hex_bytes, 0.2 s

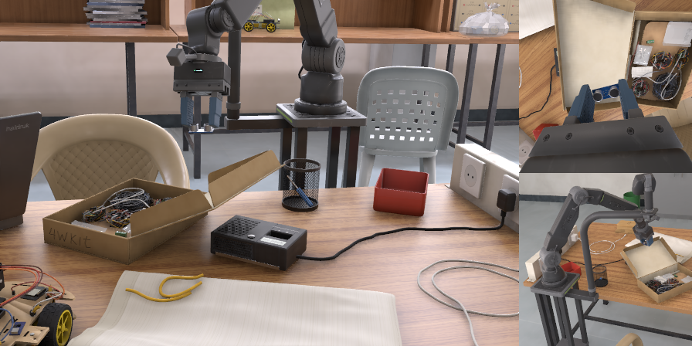R -100 269 1146, -1 93 -37, -98 7 20, 41. Camera 1249, 1 31 95, 100 -3 0

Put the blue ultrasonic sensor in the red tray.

6B862273A8867E9727A18
